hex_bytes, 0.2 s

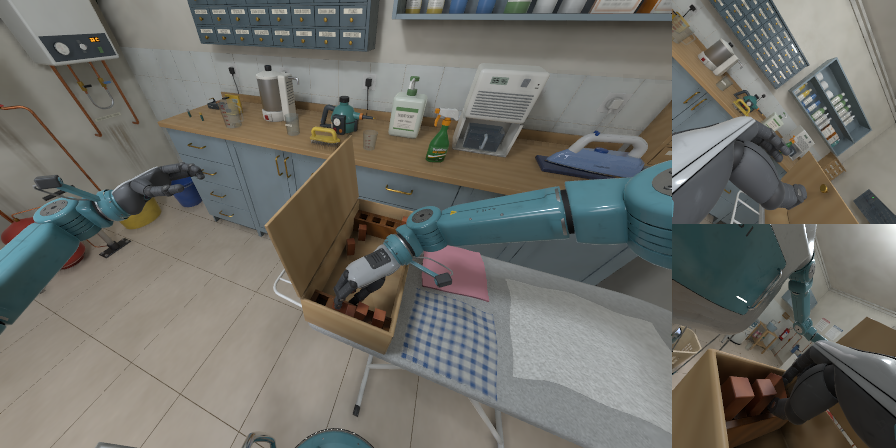R 21 431 225, -40 90 -18, -83 -44 -35, 8, tips 15 31 124, 16 64 126, 7 44 68. L -309 250 402, 98 -13 -13, -13 0 -99, 47, tips 15 -16 124, 21 -78 126, 4 -78 125. Base. Head 6 43. Camera 1397, 0 68 73, 100 0 0

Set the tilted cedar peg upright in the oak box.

7F980B7E8800800800FFF8008008008008008008018017E280080080080080080083E800800800800800800800800800800800800800800
